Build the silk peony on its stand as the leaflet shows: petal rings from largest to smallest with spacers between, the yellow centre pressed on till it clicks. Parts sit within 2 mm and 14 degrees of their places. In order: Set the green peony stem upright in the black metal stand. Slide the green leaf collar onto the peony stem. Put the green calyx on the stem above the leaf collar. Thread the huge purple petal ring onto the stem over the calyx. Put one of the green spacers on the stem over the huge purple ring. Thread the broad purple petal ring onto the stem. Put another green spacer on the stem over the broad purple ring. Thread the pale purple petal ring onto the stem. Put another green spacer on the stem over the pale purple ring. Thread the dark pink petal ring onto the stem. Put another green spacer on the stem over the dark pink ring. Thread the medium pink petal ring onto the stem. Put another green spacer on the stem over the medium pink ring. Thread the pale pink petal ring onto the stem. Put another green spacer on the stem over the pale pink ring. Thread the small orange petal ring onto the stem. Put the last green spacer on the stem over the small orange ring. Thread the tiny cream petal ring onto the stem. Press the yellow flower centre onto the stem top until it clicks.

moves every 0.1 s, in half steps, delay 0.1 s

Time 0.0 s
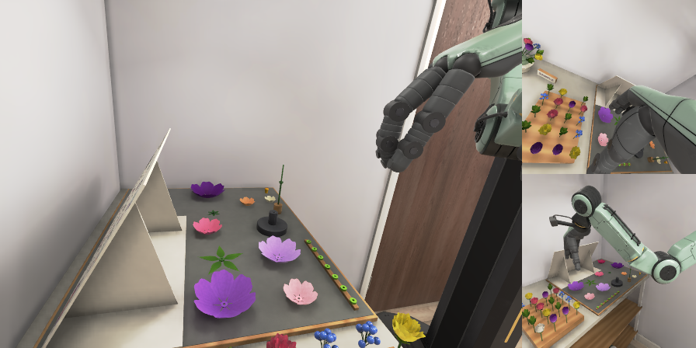C517 R555511317500600500401500513115t519487648i527625649m505626650r484626645e623505375

hold
Rm500498500
Ri497500500m500477498r500488501
Ri495500500m501448482r500451492
Ri493500499m502435455r502430465
Rm502453449r503439438
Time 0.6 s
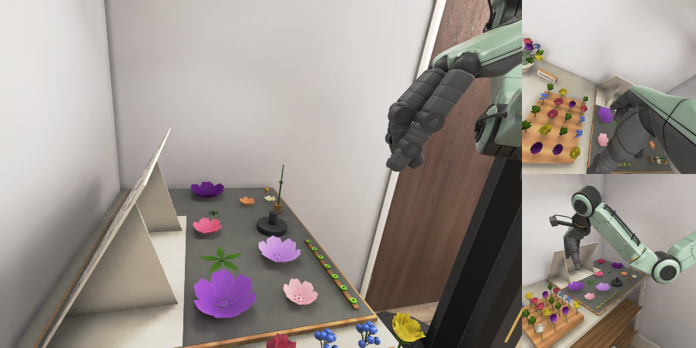C517 R555511317500600500401500513099t519487648i524624649m506586640r483593643e623505375

Rm502479463r504471444
Rm501495485
Rm501498492
Ri500501500m500500495
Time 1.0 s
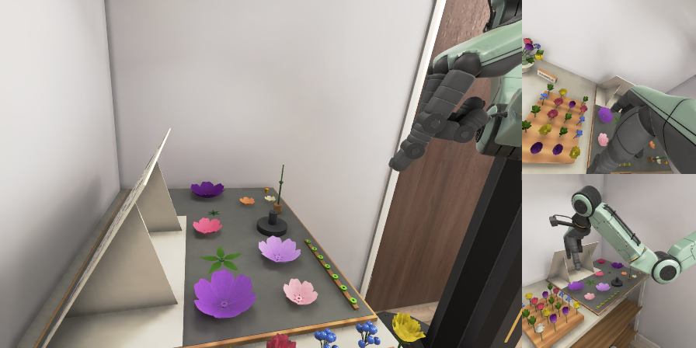C517 R555511317500600500401500513081t520487647i520621650m508553595r487548581e623505375

R497502514t500503501i500497500m500500496r500500499
R491506535500498502500t500507501i500494500
R485512560500494502500t500510501i500491500
R480514581500492502500t500511500i500490500
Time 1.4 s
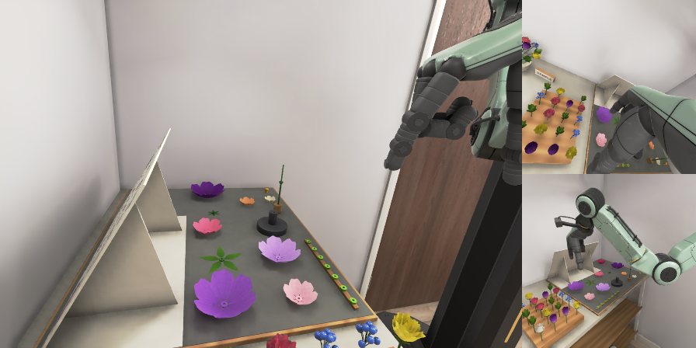C517 R554512322499600500401499511073t520492649i520616650m508552590r487548580e623507377

R476516597500492502500t500510500i500490500
R474518603499492504500t500511500i500489498
R472520604499492504500t500510500i500489492
R474520605501492502500t500510496i501490487
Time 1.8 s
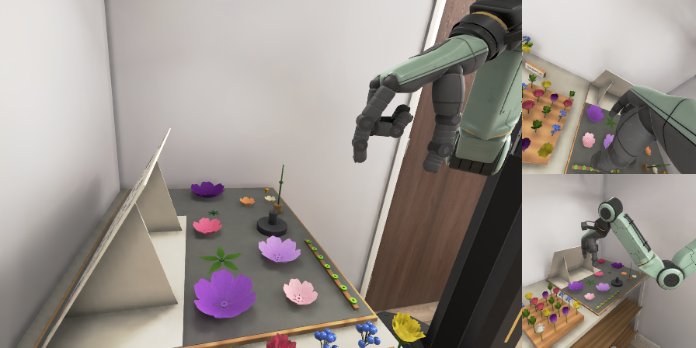C517 R548515343497600498400497505053t520505649i520602649m508552590r487548580e622517391

R473520607501492502500t500511488i501491483
R471520606501490502500t501510484i502491488
R474520605500490502500t502508484i502491494
R474518605500492502500t502508490i502490498
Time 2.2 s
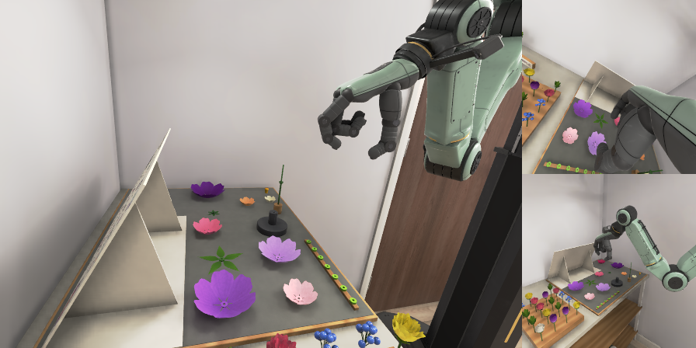C517 R542520366495600498400495498032t521519636i522588631m508552590r487548580e622526406

R474520605501492502500t501509496i501490500
R472520604501492502500t500510499i500495500
R474520605501492502500i500495500
R474518605501492504500t500505500
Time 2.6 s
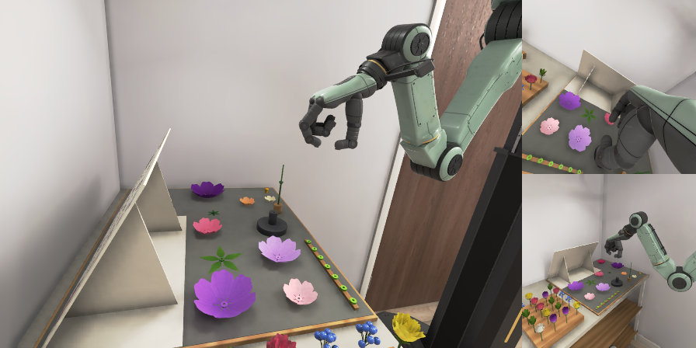C517 R536524389493600498401493491016t522530629i523578631m508552590r487548580e623531421

R473520607501492504500t500506500
R472520604500492502500t500499499i500497499m500500499
R474522605500492502500t501506496i502490496m500500497r500500497
R474522605501492504500t500500499i500499500m500500501r499500500
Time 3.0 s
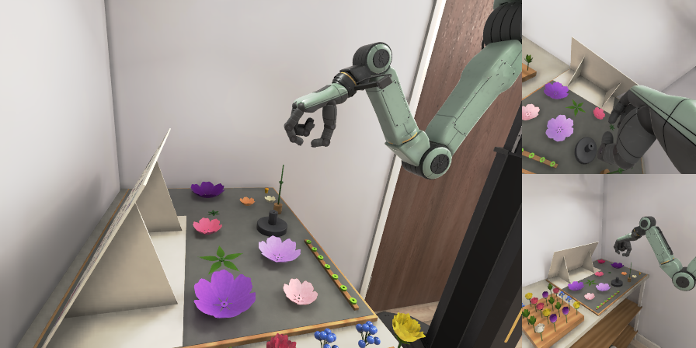C517 R530528412492600497402491484010t522534629i524575630m508552589r487548580e624534433

R474524605501492504500t500503501i500502501m500500501r500500501
R474528603501492502500t500502501i500501501m500500501r500500501
R474532595501492502500t500501501i500502501m500500501r500500501
R477538583501494502500
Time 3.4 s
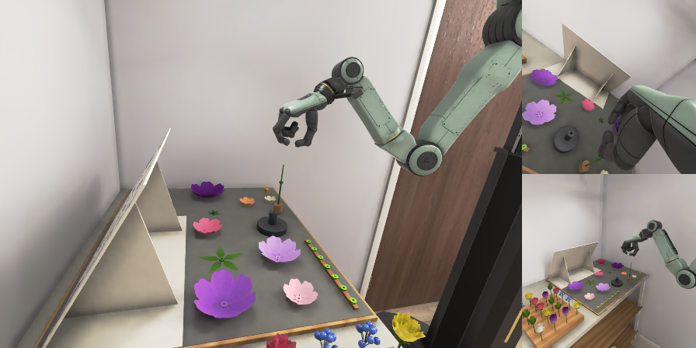C517 R524534435490599497403489478006t522538628i524573630m508552589r487548580e625534443

R485540558502496500500
R492540531500498500500i499501500
R497528512m500500499
hold
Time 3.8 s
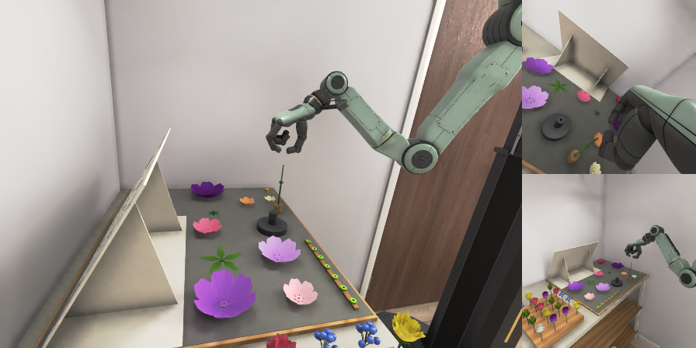C517 R521543446490599496404489475007t522538629i524575630m508552590r486548580e626535448

R500502498
hold
R500500500
R502504500
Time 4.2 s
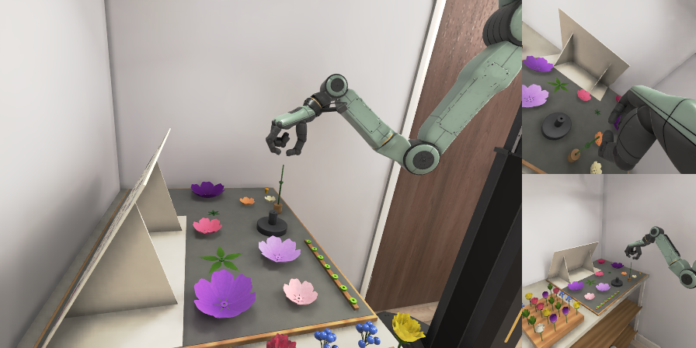C517 R521543446489599497404489475007t522538629i524575630m508552589r486548580e627535448

R504512501
R504518499
R504520499
R504526499
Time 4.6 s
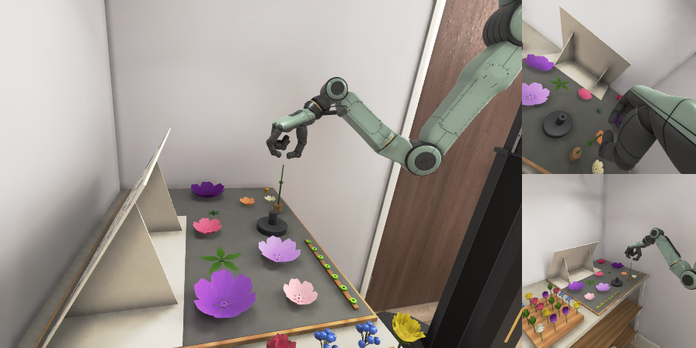C517 R522546446489599497404489475007t522538629i524575630m508552589r486548580e629536448

R502536500
R500544500
R500548500
R500542500
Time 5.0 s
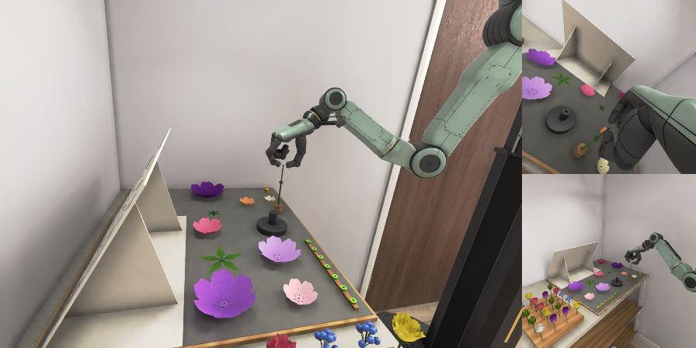C517 R522555446489599497404489475007t522538629i524575630m508552589r486548580e633537447

R500532500501500502500
R502520500
R502508500
hold
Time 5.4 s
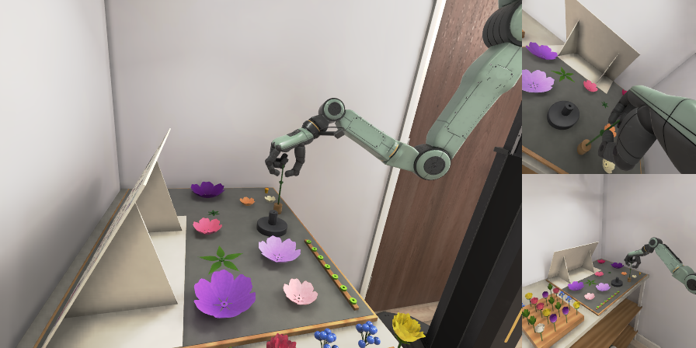C517 R522561446488599497404488475007t522538629i524575630m508552589r486548580e636538447

hold
Rt500504500i501496500
Rt500505500i501495500
hold
Rt500503500i500495500
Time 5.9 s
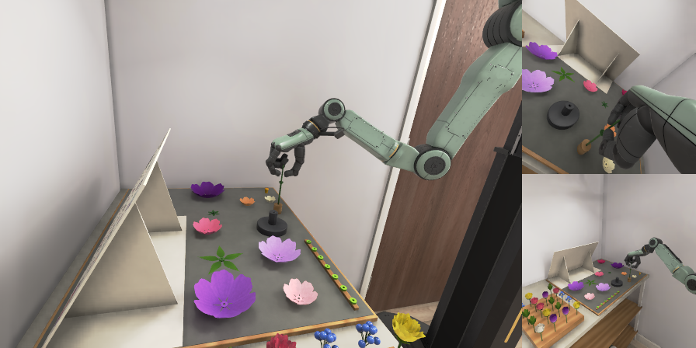C517 R522561446488599497404488475001t522541629i525571630m508552589r486548580e636538447

Rt500502500i500495500
Rt500503500i500495500
Rt500503500i501495500
Rt500504500
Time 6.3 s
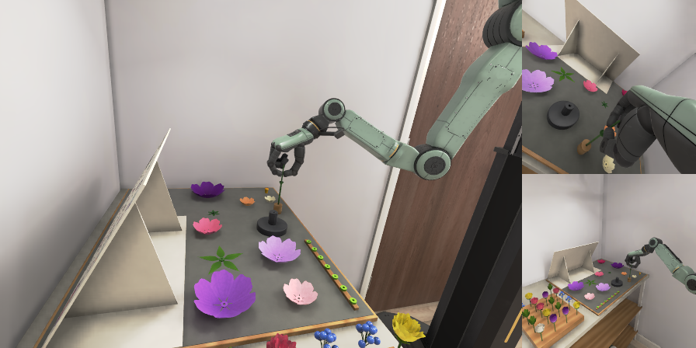C517 R522561446488599497404488475000t522544629i525566631m508552589r486548580e636538447

R500490500t500500499i500499499
R500476500t500502498i500498498m500500498r500501497
R498462500m500500496r500500496
R500456500t501503499i501497499
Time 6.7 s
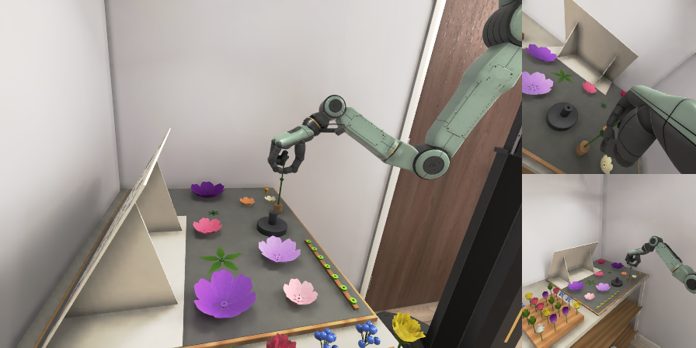C517 R522557446488599497404488475000t522545628i525565630m508552588r486549579e635538447

R499462489m500500496r500500497
R493470471m500500496r500500497
R488474448m500500496r500500497
R483478428r500501497
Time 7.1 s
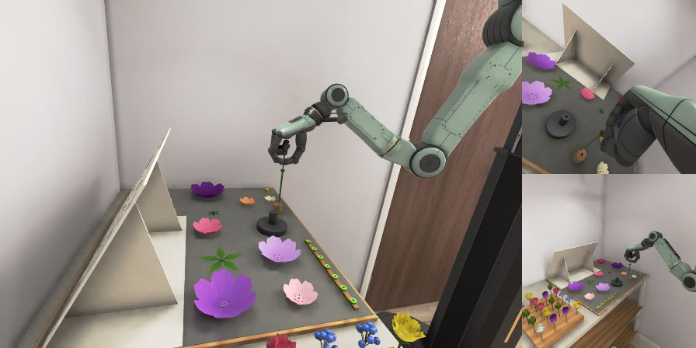C517 R521549442488599497404488475000t523545628i526564631m508552583r486549574e632537447

R482480417
R482480417
R485482430m500501499r500501499
R488486448
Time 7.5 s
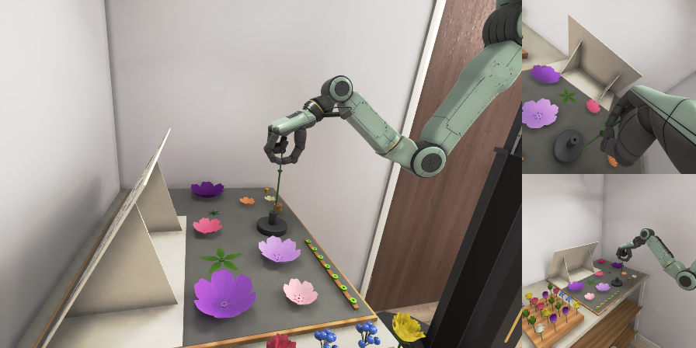C517 R517545424488599498404488475000t523545628i526564631m508552581r486550572e627535441

R493492469
R497498489
hold
hold
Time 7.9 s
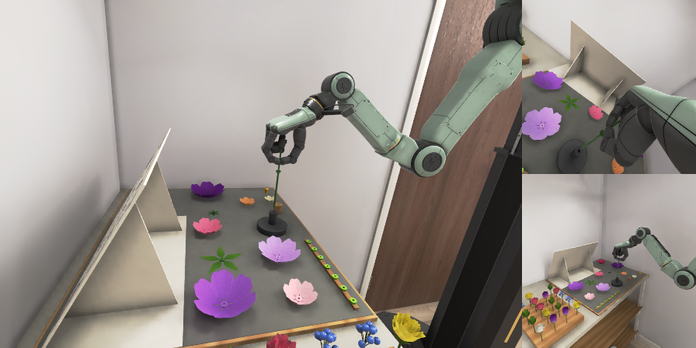C517 R516543419488599497404488475000t523545628i526564631m508553580r486550571e624534438

hold
R502506499
R502512499
R500514498
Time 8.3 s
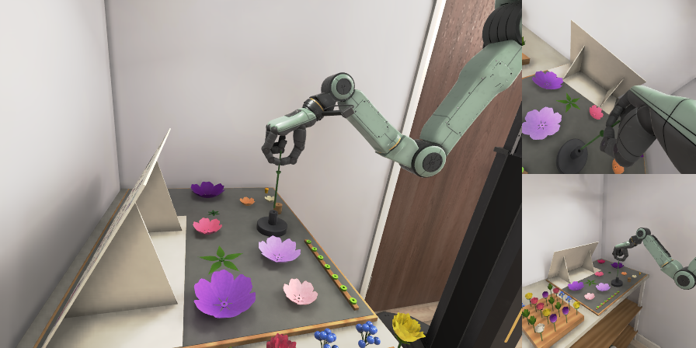C517 R516544419488599497404488475000t523545628i526564631m508553580r486550571e625534438

R500510500
R500508500
R500506500
R500506500
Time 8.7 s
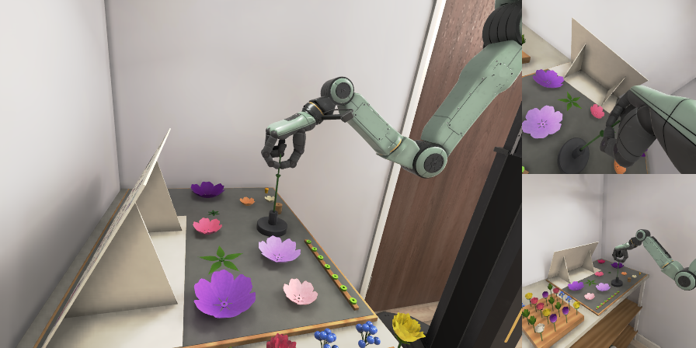C517 R516547418488599497404488475000t523545628i526564631m508553580r486550571e626535439

R500508500
R500508500
R500508500
hold
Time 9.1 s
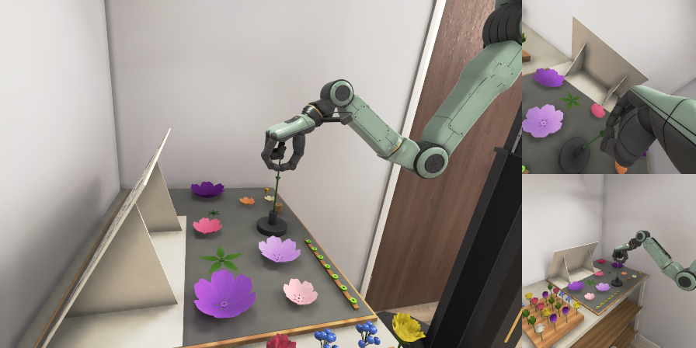C517 R516548418488599497404488475000t523545628i526564631m508553580r486550571e626535439

hold
R500500500
hold
R500502500
R500508500
R500516500
